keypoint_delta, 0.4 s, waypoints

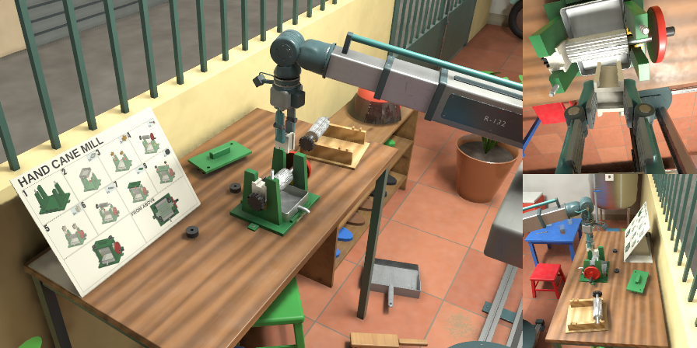R 60 658 1186, 0 100 0, 66 1 75, 26. Camera 883, 0 55 84, 100 0 0

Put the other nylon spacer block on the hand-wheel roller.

R516526547513501506491500495
